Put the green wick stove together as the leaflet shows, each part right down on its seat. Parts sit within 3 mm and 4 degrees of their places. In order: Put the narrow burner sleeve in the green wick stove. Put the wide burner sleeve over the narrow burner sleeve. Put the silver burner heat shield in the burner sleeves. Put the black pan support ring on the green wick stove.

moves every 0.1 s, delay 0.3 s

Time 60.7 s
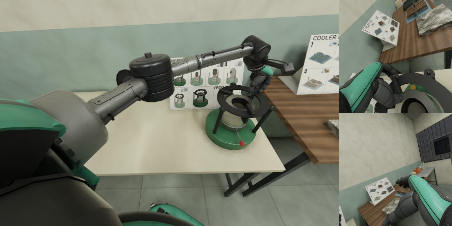C547 R639530226495543590587457525096t515488623i521606624m504606625r487607622l472604602e573590165 L588590362499600499412498452043t515484624i525427625m506425625r490457556l478458551e488540318 E530543

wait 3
L499501500500500500500t502479496i497511498m501511497
L499502500500499500500t501494499i499503499m500503499
Lt500501500i500499500m500499500
L499502500t500501500i500498500m500498500
Lt500502500i500497500m500499500
Lt500502500i500496500m500499500
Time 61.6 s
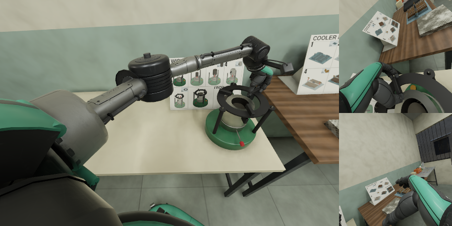C547 R639530226495543590587457525096t515488623i521606624m504606625r487607622l472604602e574590165 L588590362500600500412500452043t515484624i525427625m506425625r490457556l478458551e488541319 E530543

Lt501505500i499492501m501495500r500501502l500501501
Lt501508500i499484501m501489500r500500504l501502503
Li499482500m501487499r500501503l501502506
L500500500t500504500i499488499m500494500r500501506l500500504
L500490499t500501500i499499500m500500499l500501503
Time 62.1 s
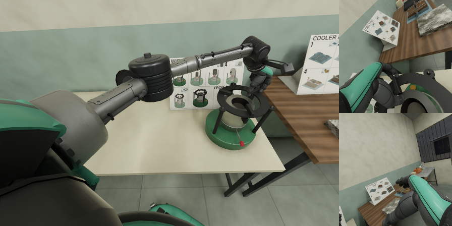C547 R639530226495543590587457525096t515488623i521606624m504606625r487607622l472604602e574590165 L588590362499600499413499451050t515488624i525426625m505420626r490458556l478458551e488541319 E530543

L500478499i500503500m500503500r500501505l500500502
L499465501499499499500i500504500r500500502
L497458502499497497500i500502500r500500502l501500502
L495456504498491494500
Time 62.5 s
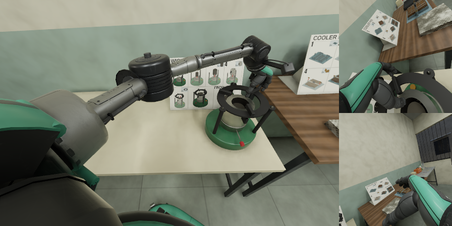C547 R639530226495543590587457525096t515488623i521606624m504606625r487607622l472604602e573590165 L587589361499600499413498451070t515495624i524409625m506411625r490459563l478460556e488540319 E530543

L492459506497487491500
L489462509497485489500e478488511
L488465510497484489500l500500501
L487466510497484489500
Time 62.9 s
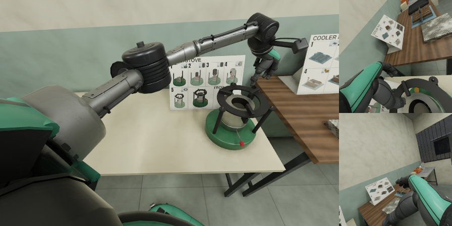C547 R639530226495543590587457525096t515488623i521606624m504606625r487607622l472604602e573590165 L587573362503600498416502446067t515494624i524412625m506412625r490459566l479461559e485535321 E530543

L487466509497484489500
L486467510497485489500
L486469510497486490500
L488476509497488492500
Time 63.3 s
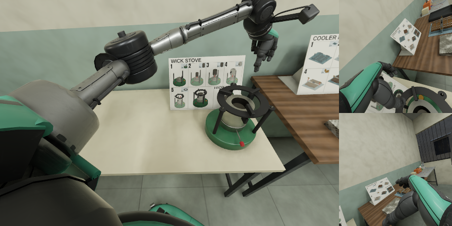C547 R639530226495543590587457525096t515488623i521606624m504606625r487607622l472604602e574590165 L583558366520598497431511428067t515494624i524413625m506412625r490459566l479461560e476531325 E530543

L492483506498492495500
L496491503499496497500
hold
hold
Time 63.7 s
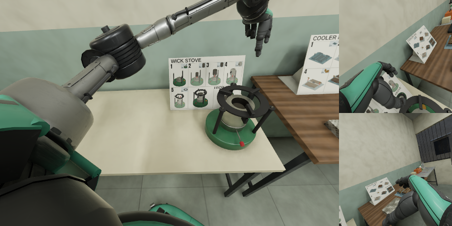C547 R639530226495543590587457525096t515488623i521606624m504606625r487607622l472604602e574590165 L578546370534594498450517415067t515494624i524413625m506412625r490459566l478461560e470528327 E530543

hold
hold
hold
L499501500
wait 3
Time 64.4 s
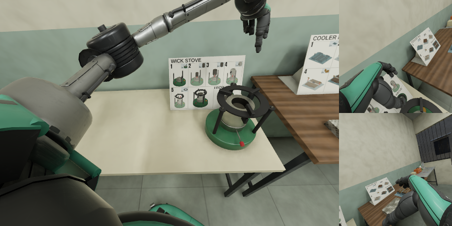C547 R639530226495543590587457525096t515488623i521606624m504606625r487607622l472604602e574590165 L577543371537593499453517413067t515494624i524413625m506412625r490459566l478461560e469528327 E530543

hold
hold
hold
hold
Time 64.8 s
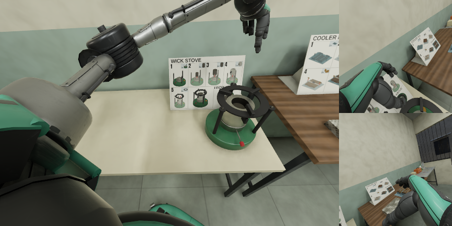C547 R639530226495543590587457525096t515488623i521606624m504606625r487607622l472604602e574590165 L577544371537593499453518413067t515494624i524413625m506412625r490459566l478461560e468528327 E530543

hold
hold
hold
hold
